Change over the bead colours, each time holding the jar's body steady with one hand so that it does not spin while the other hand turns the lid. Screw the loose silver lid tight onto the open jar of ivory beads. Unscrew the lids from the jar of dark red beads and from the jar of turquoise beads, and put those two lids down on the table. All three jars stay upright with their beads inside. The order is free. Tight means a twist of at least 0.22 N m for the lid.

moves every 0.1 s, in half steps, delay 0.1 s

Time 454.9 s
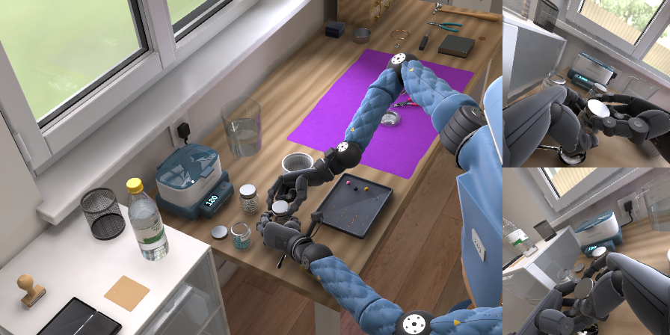C542 R493758498455544422416510554021t517522623i526572625m506546562r486543555e583712577 L493766497513544589599500486043t516483623i526424625m506423624r486457557e554733388

R501498496t504510499i499489498
hold
Rt503511498
hold
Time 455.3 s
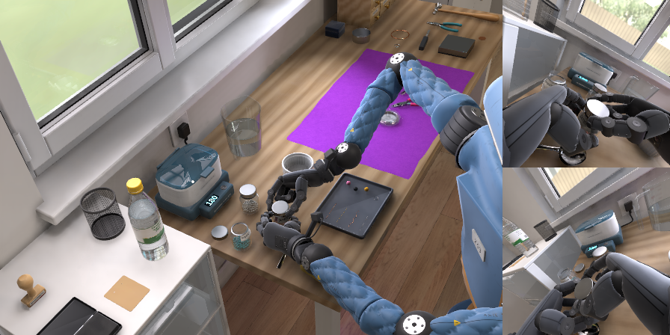C542 R493758498455544422416510554021t518521624i526572625m506546563r486543556e583711577 L493766497513544589599500486043t516483623i526424625m506423624r486457557e554733388

Rt502516496i498483496m500499501r500499501
Rt504533489i497467487m500499503r500499503
Rt506549477i496452474m500499502r500499502
Rt507550475i496452472m500500501 Lt510445473i498529491
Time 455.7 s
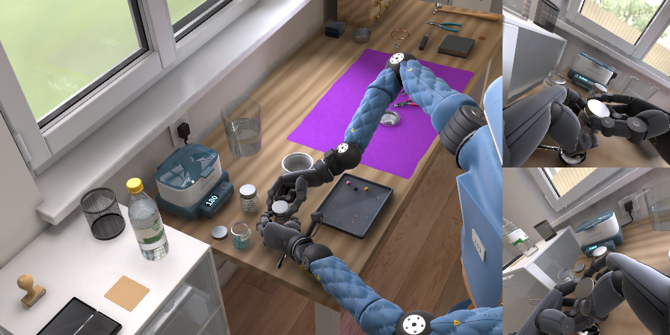C542 R493758497455544422416510554019t518522623i526571625m506545564r486543557e583711577 L493766497513544589599500486043t516483623i526424625m506423624r486457557e554733388

Ri496453472m500500499r500500499
Rt508550472i496451469
Rr500501499
hold
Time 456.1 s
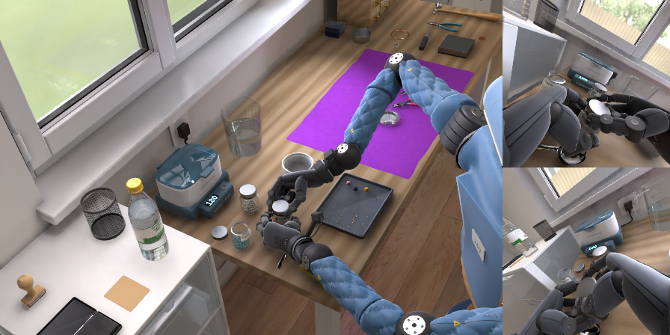C542 R493758497455544423417510555016t518525623i526570624m506546564r487542557e582711577 L492767497512544589599500486043t517484623i526424625m506424624r486457557e555734388

hold
R504496499500496500500 L506498499
R502494500500490500500 L506500499
R502494500500486502500
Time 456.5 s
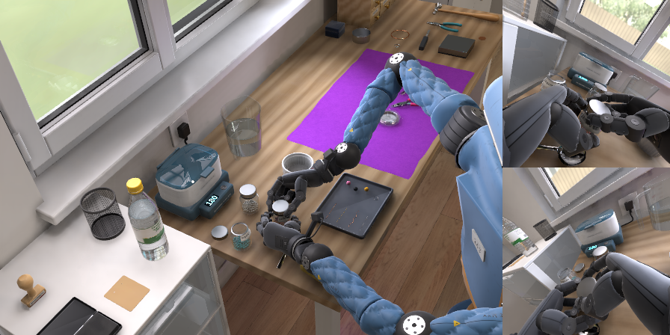C542 R493758497456544422416510553016t518525623i526570624m506547564r486543557e582711577 L492767498512544589599501486043t518484623i526424625m506424624r486457557e555734389

R504494499500486502500 Li498529491m499526491
R504494497500486500500
R504494497498484500500
R504494497498484500500
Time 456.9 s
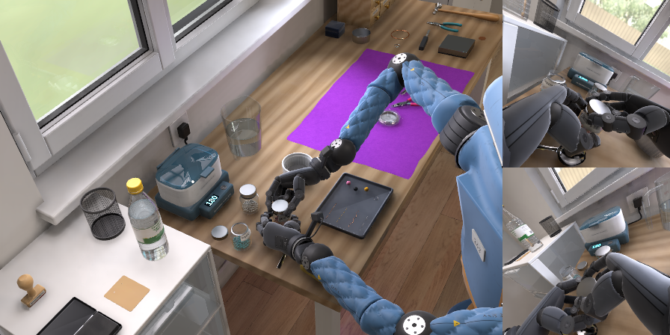C542 R492758498463544418411510545016t519525623i526570624m506547562r486543557e584712577 L492767498512544589599501487043t519484624i526425625m506425624r486457557e555734389

R504494499500484502500t505549473
R504494497500484502500
R504494497500488500500 Lt505444472i499528491m499526491
R506494497500492500500t505550472i496453471
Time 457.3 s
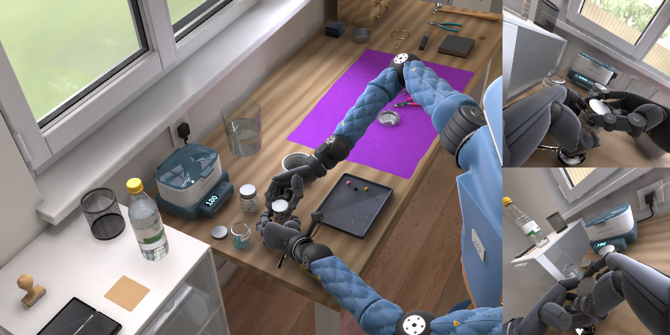C542 R493758498472544415407510536016t520525623i526569624m506546561r486543557e585712577 L492767498512544589599501487043t519484624i526425625m506425624r486457557e555734389

hold
hold
hold
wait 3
Re492490500
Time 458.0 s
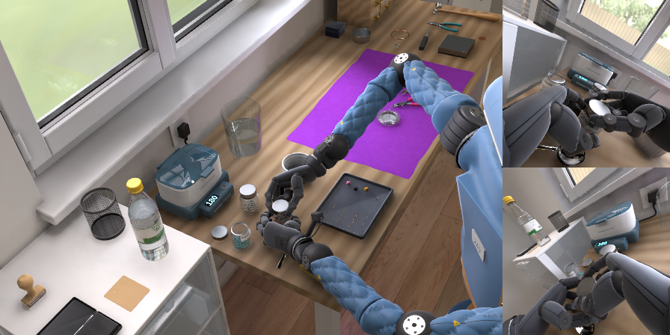C542 R493758497473544414407510535015t520525623i526569624m506545560r486543557e585712577 L492767498512543589599501487043t518484623i526425624m506425624r486457557e555734389

Rt504549472i496453472
hold
hold
Re494498501
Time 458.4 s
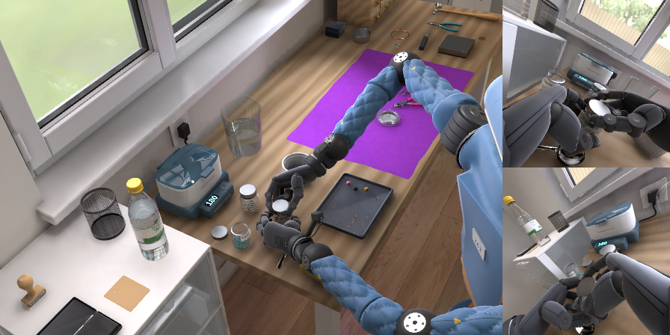C542 R493758498473544414407510535016t519525623i526569624m506545560r486543557e585711577 L492767498512543589599501486043t518484623i526425624m506425624r486457557e555733389

Re494496499
Re494496499 Lt505444473i499527492m499526491
Re494496501
Re494498501
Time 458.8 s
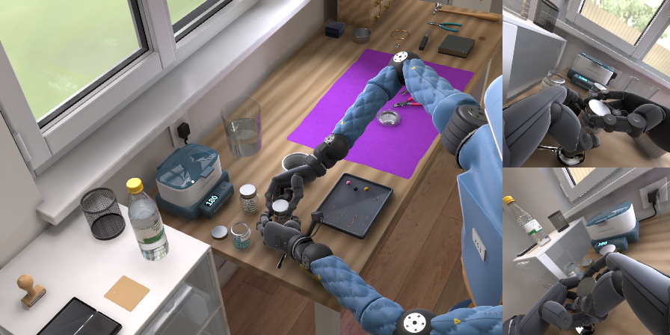C542 R493758497473544414407510535016t519525623i526569624m506545560r486543557e585711577 L492767498512543589599501486043t517484623i526425624m506424624r486457557e555733389

Re494496501
Rt504550472i496453472e494496499
Re494498499
Re496498501
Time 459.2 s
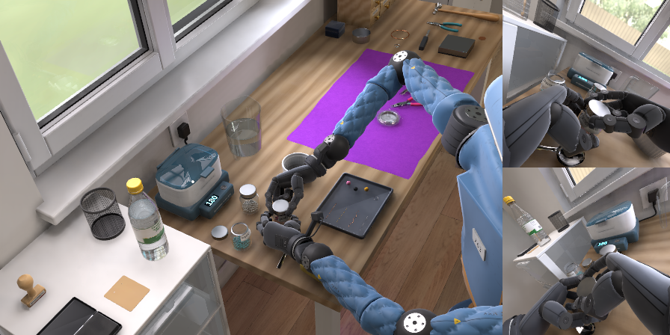C542 R493758497473544414407510535015t518525623i526569624m506545560r486543557e585711577 L492766498512543589599501487043t516484623i526425624m506424624r486457557e555733389

Re496498501
Re496498501
Re496498501
Re496498501
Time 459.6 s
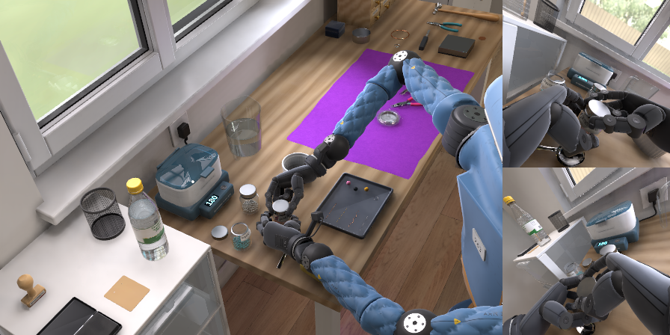C542 R493758497473544414407511535015t517525623i526569624m506545560r486543557e585710577 L492766498512543589599501487043t516484623i526425624m506424624r486457557e555733389

Re496498501
Re496498501
Re496498501
Re496498501
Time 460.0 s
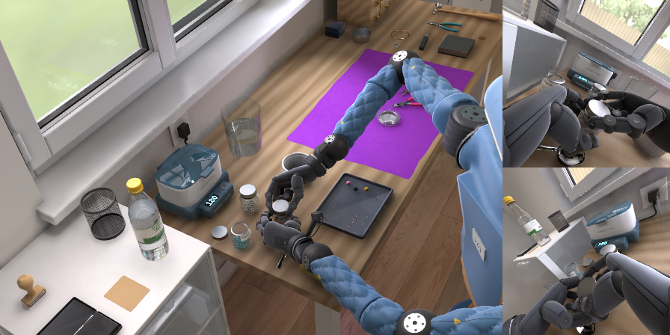C542 R493758497473544414407511535015t517525623i526569624m506545560r486543557e584710577 L492766498512543589599501487043t516484623i526425624m506424624r486457557e555733389

R502494500500494502500e498498500
R502494502500488502500e498498500
R502496502502486502500e487478496 Le495500497
R502494502502486502500
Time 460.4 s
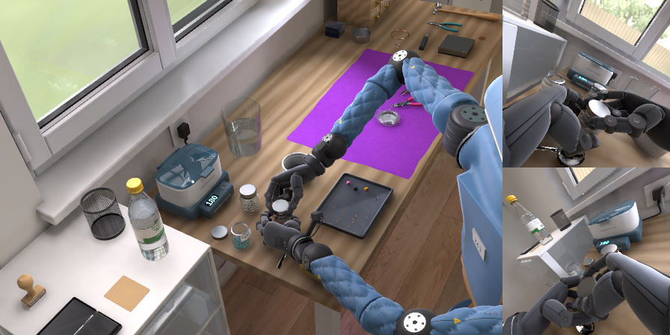C542 R493758498477543413405511531015t517525623i526569624m506545560r486543557e584710577 L492766498512543589599501487043t516484623i526425624m506424624r486457557e555733390

R504494499502482502500
R502494498502478502500
R502494500502478502500
R502492500502478502500 Lt507444473i499528492m499526491
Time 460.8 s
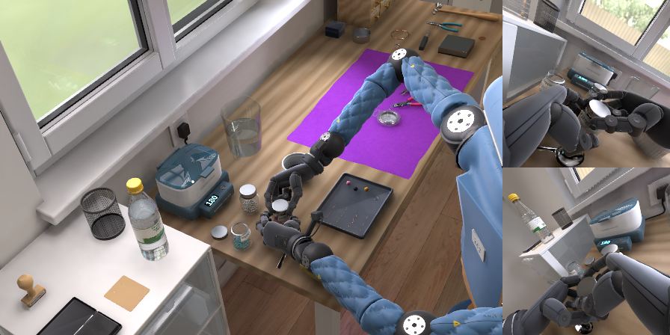C542 R493758498480544412404511527015t517526623i526569624m506545560r486543557e584709577 L492767498511543589599501487043t516484623i526425624m506424624r486457557e555735389

R502492500500478502500 Le493490497
R504490499502478502500t507549472i496452470
R504492497501476504500
R505500495
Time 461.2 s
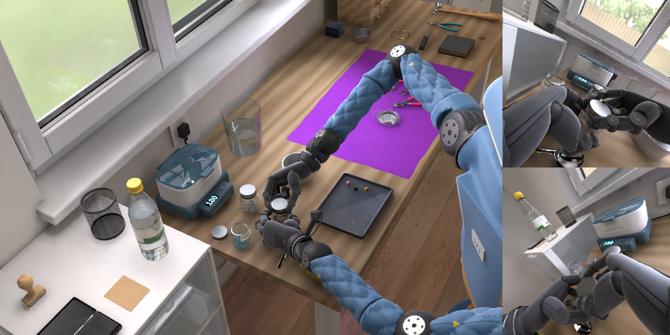C542 R493758498486544411403511521015t518526623i526569624m506545561r486543557e582706577 L492766498511543589599501487043t517484623i526424625m506424624r486457557e555735389

hold
hold
hold
hold
